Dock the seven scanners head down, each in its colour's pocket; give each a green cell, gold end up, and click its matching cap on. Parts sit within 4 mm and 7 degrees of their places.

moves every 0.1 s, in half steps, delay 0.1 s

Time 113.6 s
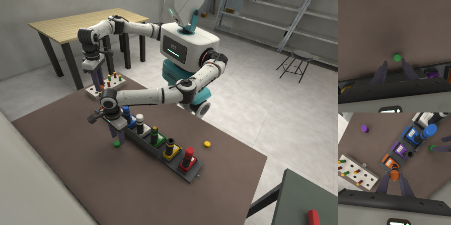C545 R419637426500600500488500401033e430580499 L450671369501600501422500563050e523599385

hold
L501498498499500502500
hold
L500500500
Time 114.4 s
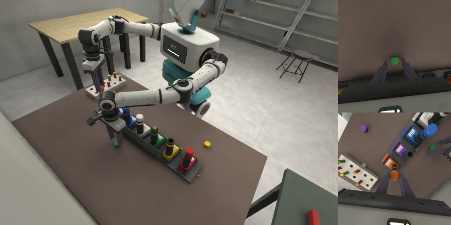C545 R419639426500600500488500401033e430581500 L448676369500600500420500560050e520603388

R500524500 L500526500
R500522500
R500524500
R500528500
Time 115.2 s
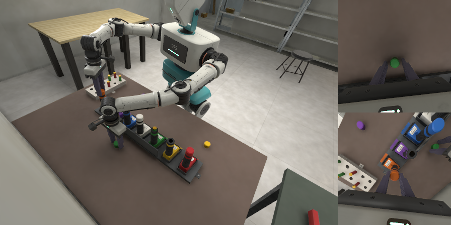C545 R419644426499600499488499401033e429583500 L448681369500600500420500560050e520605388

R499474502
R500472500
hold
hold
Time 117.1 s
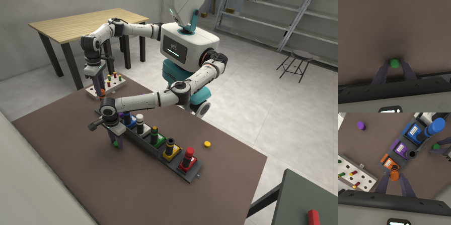C545 R419645426500600500488500401051e429584500 L448681369500600500420500560033e520605388

R500498500
hold
R500488500 L500492500
R500462500 L500472500
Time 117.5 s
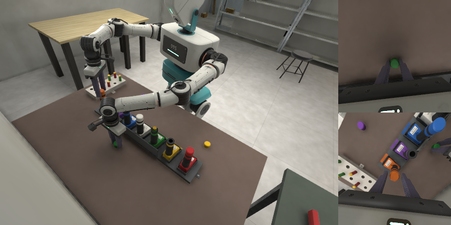C545 R419644426500600500488500401051e429584500 L448681369500600500420500560032e520605388

R495446515500506500500 L509448500
R483456554500522500500 L534426499
R471470588500534500500 L554412499
R466472601498536499500 L564406500
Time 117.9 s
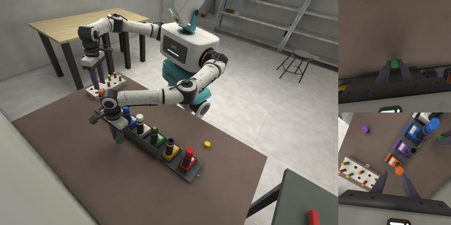C545 R417635434500600500477500403051e427579505 L453668369500600500420500560032e525600384

R468472602501536498500e473482600 L564406500
R466476601501538498500 L565408498
R465480603501538498500 L567410499
R465486603503538499500 L570414498
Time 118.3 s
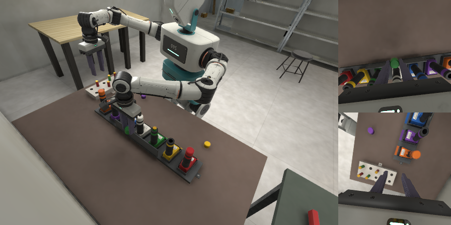C545 R408629459500600499448499415051e420576533 L469646369500600500420500560032e543588374

R465496603503538499500 L580430499
R465506603503538499500 L597462498
R470512594500534500500 L597488498e590496484
R477510571500526500500 L579504498
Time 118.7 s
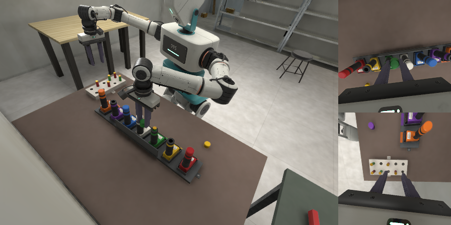C545 R401629479500600499428500431051e419578548 L486636368499600500420500560032e556585371

R484508546503516499500 L552510499
R493504519503508499500 L525508499
R498502504
hold
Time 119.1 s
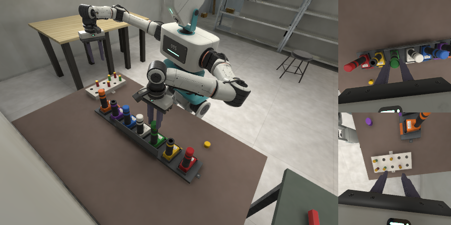C545 R399630487500600500421500439051e421581557 L495637368500600501420500560032e568586370

L497500501498502499500
hold
L500500500500500500500
L503504499
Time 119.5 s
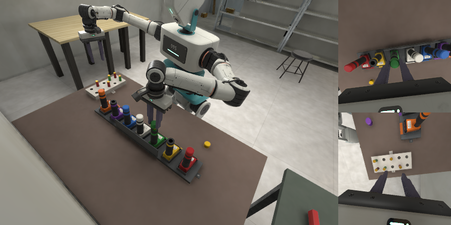C545 R399631487500600500421500439051e421580557 L495637368501600500421501561032e568586370

L503512499
L503520499
L501524498
L500524500
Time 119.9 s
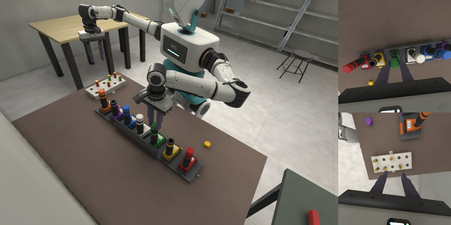C545 R399631487500600500421500439051e421580557 L495641368500600500420500560032e569587370

L500524500
L500524500
L500528500
L500536500
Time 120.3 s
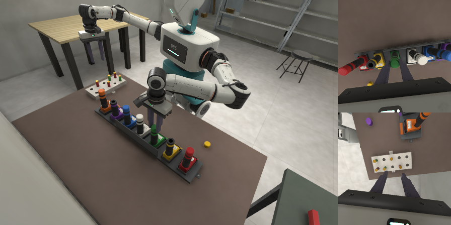C545 R399630487500600500421500439051e420580557 L495644368500600499420500560033e569588369

L500536500503500499500
L500524500
L500496500
L500476500
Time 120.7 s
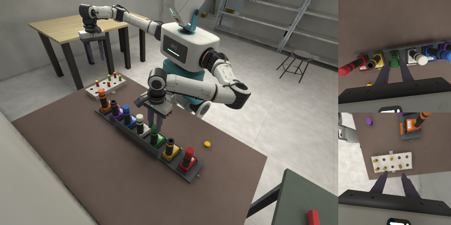C545 R399631487500600500421500439051e421581557 L495644368500600500420500560032e569589369

L500474500
hold
L500494500
hold
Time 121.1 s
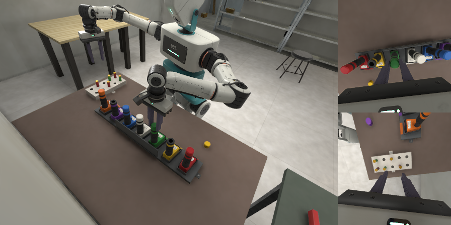C545 R399630487500600500421500439051e421581557 L495641368500600500420500560032e569588369

hold
hold
L500514500
L500528500
